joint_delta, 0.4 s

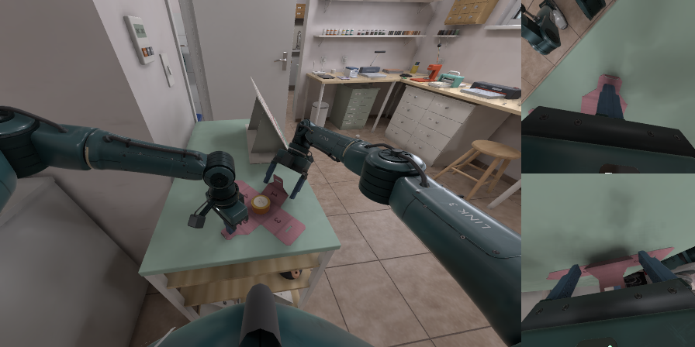R joints 83 5 -96 24 -51 101 64, 544 -64 31, -48 43 -76, -69 -73 2, 104. L joints 101 28 -113 111 93 -70 35, 396 83 13, 0 0 -100, 71 70 0, 0. Torso joints 280. Base. Head 0 39. Camera 114 0 439, 78 0 -63, 0 -100 0

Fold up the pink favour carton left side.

R499504501511500495505500 L494499496498495506500500 B500500500 E500500
